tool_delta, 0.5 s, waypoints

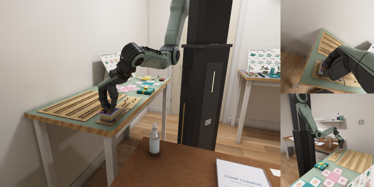R -138 269 660, -1 100 -1, -79 0 61, 4, tips 19 44 148, 30 68 150, 8 67 149, -13 51 67. Base. Camera 342, 0 30 95, 100 1 0

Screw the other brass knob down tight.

R500500500500499480504t500498500i500501500m500503500r500499500 B500500500
